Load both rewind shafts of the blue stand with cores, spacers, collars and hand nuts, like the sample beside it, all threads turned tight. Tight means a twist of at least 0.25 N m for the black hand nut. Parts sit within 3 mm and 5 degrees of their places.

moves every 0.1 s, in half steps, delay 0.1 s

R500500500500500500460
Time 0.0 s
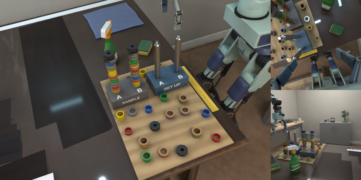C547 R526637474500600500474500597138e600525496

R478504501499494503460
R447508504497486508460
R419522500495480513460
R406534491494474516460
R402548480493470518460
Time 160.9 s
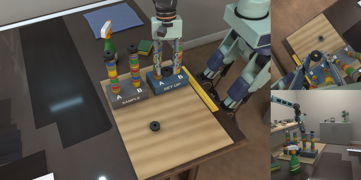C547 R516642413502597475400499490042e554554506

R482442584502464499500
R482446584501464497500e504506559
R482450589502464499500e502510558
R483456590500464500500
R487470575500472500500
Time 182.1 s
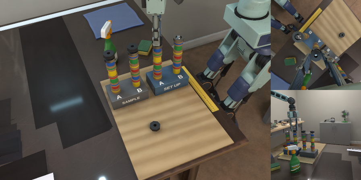C547 R510635443500600500483500401042e573537498

R500500500500500500490
R500500500498508501490
R500500500500544500500
R499500498499582498500
R499500498499600498500
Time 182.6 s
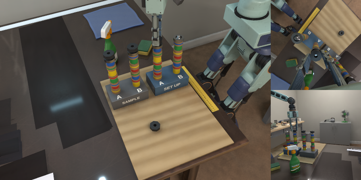C547 R510635443500600500461500408041e574537496

R501500497500602500500
R501500497500604500500
R501500497500602500500
R501500497500604500500
R501500497499602498500
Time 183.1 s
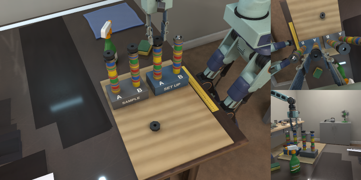C547 R510635443500600500402500481041e578535491

R501500497499602498500
R501500497499602498500
R501500497499604498500
R501502497499602498500
R501502497499604498500
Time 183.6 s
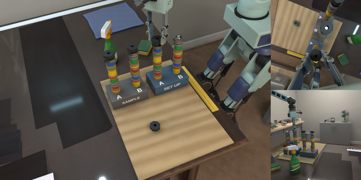C547 R510635443499600500430499571041e580534486

R501502497499602498500
R501502497499602498500
R501502497499602498500
R501502497499602498500
R501502497497604499500
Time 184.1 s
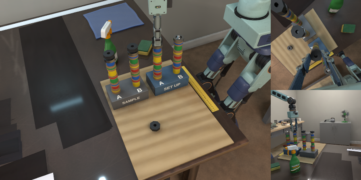C547 R510635443499600501520499598041e582534482

R501502497497602499500
R501502497497604499500
R501502497497604499500
R501502497497602499500
R501502497498604501500
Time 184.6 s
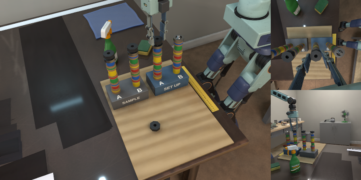C547 R510635443500600500592500538041e584535478

R501502497500602500500
R501502497500604500500
R501502497500604500500
R501502497500604500500
R501502497500596500500e505500491
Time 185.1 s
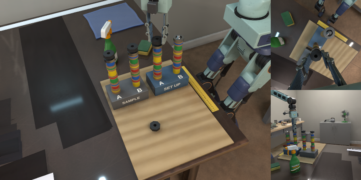C547 R510635443500600500577500437041e586535473

R501502497500560500500
hold
R501502497500504500500
R501502497500500500500
R501502497500498500513
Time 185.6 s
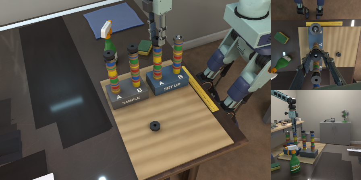C547 R510635443500600500557500418041e586535473

hold
hold
hold
R500500500500492500500
R500500500500456500500
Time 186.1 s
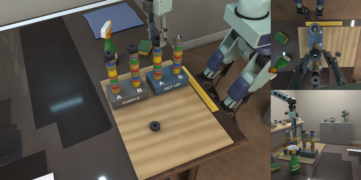C547 R510635443500600500558500419054e586535473

R500500500500418500500
R499500503500400500500
R500498500500396500500
R500498500498398501500
R500500500498396501500
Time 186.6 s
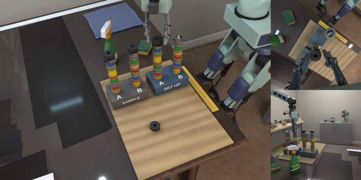C547 R510635443500600500600500496054e585534477

R500502500500398500500
R500500500500400500500
R500500500500398500500
R499500503500398500500
R500500500500396500500
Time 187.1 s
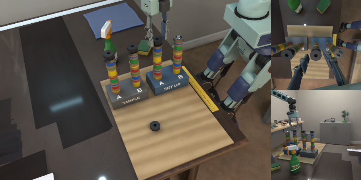C547 R510635443500600500567500574054e582534481

R500500500498396501500
R500500500498398501500
R500500500500400500500
R500500500500398500500
R500500500501396502500
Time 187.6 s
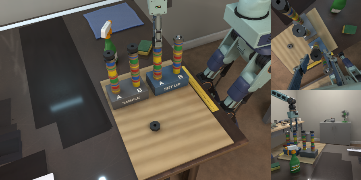C547 R510635443500600500466500594054e580535485

R500500500501396502500
R500500500500396500500
R500500500500396500500
R500500500498398501500
R500500500500398500500
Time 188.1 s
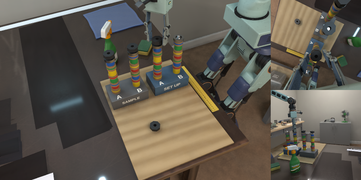C547 R510635443500600500403500524054e578535489

R501500502500396500500
R500500500500398500500
R500500500500398500500
R498500501500398500500
R498500501498400501500
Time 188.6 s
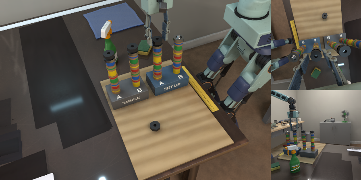C547 R510635443500600500427500432054e575536494

R500500500498398501500
R500500500501404502500
R500500500500440500500
hold
R500500500500498500500
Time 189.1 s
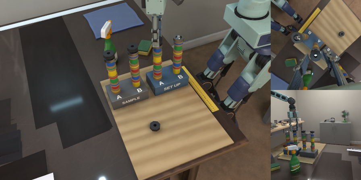C547 R510635443500600500483500401054e573537497

R500500500500500500460
R500500500500500500460
R500500500500502500460
R500500500500502500460
R500500500500500500490
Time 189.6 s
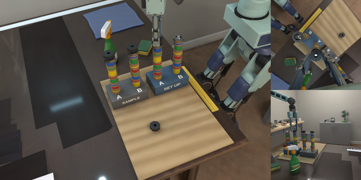C547 R510635443500600500483500401043e573537497

R500500500500500500490
R500500500500506500490
R502500499500544500500
R501500497500584500500
R501500497500600500500
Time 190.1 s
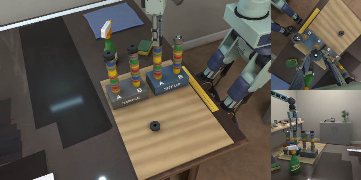C547 R510635443500600500460500408042e574536495

R501500497500600500500
R501500497500602500500
R501500497500604500500
R501500497499602498500
R501500497499602498500
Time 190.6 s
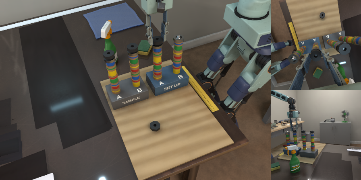C547 R510635443500600500402500481042e578535491

R501500497499602498500
R501500497499604498500
R501500497499602498500
R501502497499602498500
R501502497499602498500
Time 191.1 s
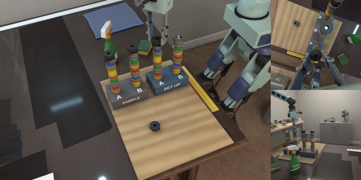C547 R510635443499600500436499577042e580534486

R501502497498604496500
R501502497498602496500
R501502497497602499500
R501502497498602501500
R501502497497602499500
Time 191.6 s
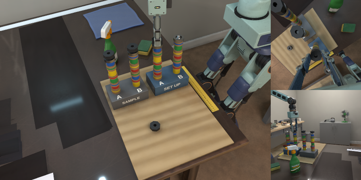C547 R510635443500600501530499595042e582534481

R501502497497602499500
R501502497498602501500
R501502497500604500500e506500493
R501502497500602500500
R501502497500602500500
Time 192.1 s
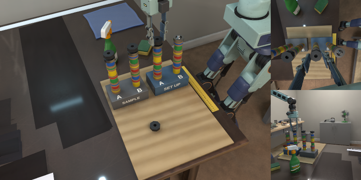C547 R510635443500600500596500529042e584535478

R501502497500604500500
R501502497500604500500
R501502497500606500500
R501502497500602500500
R501502497500596500500
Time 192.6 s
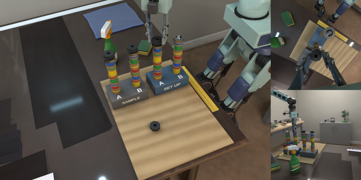C547 R510635443500600500583500444042e586535474

R501502497500560500500
hold
R501502497500502500500
hold
R501502497500500500512
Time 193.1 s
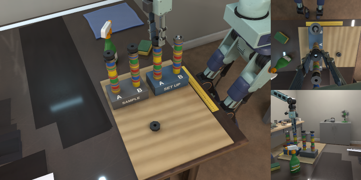C547 R510635443500600500557500418042e587535473

hold
hold
hold
R500500500500492500500
R500500500500456500500
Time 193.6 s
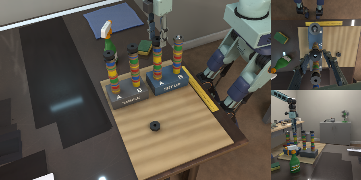C547 R510636443500600500558500419054e587535473

R500500500500418500500
R499500503500400500500
R498498501500398500500
R500498500500398500500
R500500500500398500500
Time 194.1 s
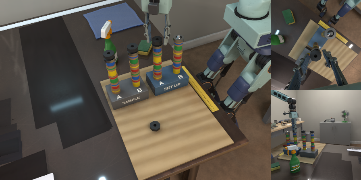C547 R510636443500600500599500485054e585535477

R500500500498396501500
R500500500498398501500
R501500502500398500500
R500502500500396500500
R500500500500400500500
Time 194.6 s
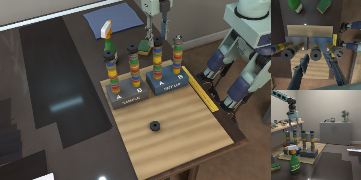C547 R510635443500600500567500574054e583534481

R500500500500396500500
R500500500500396500500
R498500501500398500500
R500500500500398500500
R500500500500398500500
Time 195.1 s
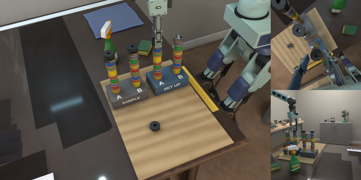C547 R510636443500600500475500597054e580535485

R500500500498398501500
R500500500498398501500
R500500500500400500500
R500500500501398502500
R500500500501396502500
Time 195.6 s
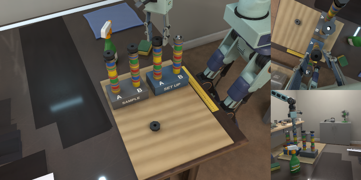C547 R510636443500600500406500534054e578535489

R501500502500396500500
R500500500500398500500
R500500500500406500500
R500500500500440500500
hold
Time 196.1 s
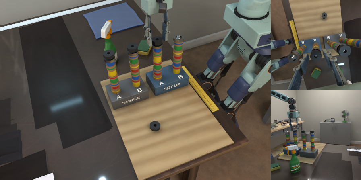C547 R510636443500600500416500445054e575536493

hold
R500500500500500500460
R500500500500500500460
R500500500500500500460
R500500500498500501460
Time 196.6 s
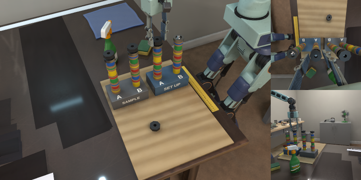C547 R510636443500600500418500442043e575536493

R500500500498500501490
R500500500500502500490
R500500500500508500490
R500500500500546500500
R500500500500586500500
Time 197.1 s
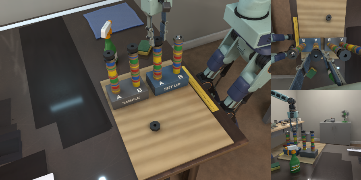C547 R510636443500600500415500448042e576536492

R500500500500604500500
R500500500500606500500
R500500500502606499500
R502500499501608497500
R502500499499610498500
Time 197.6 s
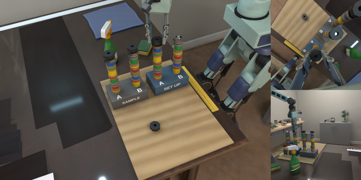C547 R510636443500600500409500542042e579535488

R502500499499610498500
R502500499499608498500
R502500499499608498500
R502500499499608498500
R502500499499608498500
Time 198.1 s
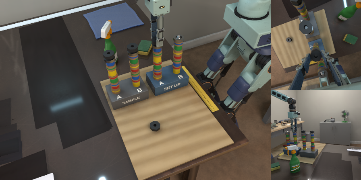C547 R510636443499600500490500599042e581534483

R503500497499608498500
R503500497499600498500
R503500497499562498500
R499500498500524500500
hold
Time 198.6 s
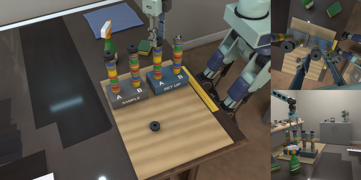C547 R510636443500600500562499578042e583535480

hold
R499500498498526501500
R499500498498548501500
R500500500500534500500
hold
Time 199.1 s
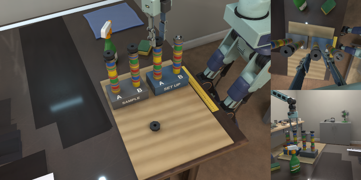C547 R510636443500600500576500565042e583534479

hold
R498500501500506500519
hold
hold
hold
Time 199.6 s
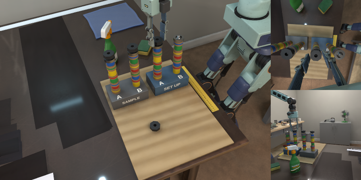C547 R510636443500600500578500563060e583535479

R503504497500500500500
R515518478500488500500
R525532458500474500500
R527540447500466500500e490508487
R522540445500464500500e485512485
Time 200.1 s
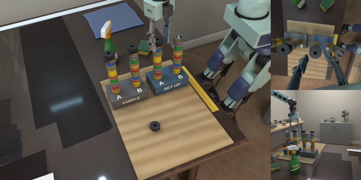C547 R514641437500600500570500572060e582536477

R514542448500464500500
R508542448500462500500
R502542449498462501500
R495542450498462501500
R492542451498464501500
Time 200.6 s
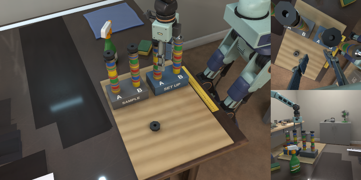C547 R516652423500600500540500592060e576542470

R487542451498464501500
R485542452500462500500
R485544450500462500500
R482546449499464503500
R481546452498464501500
